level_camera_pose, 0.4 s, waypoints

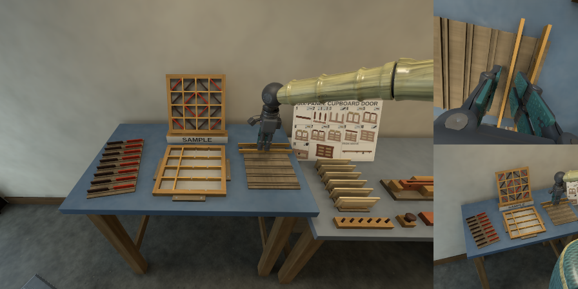R 202 537 639, -1 100 0, 11 1 99, 26. Base. Camera 604, 0 64 76, 100 0 0
R551634410499600500511501599026 B500500500

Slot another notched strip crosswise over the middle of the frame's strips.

R557635411500600500502500600026
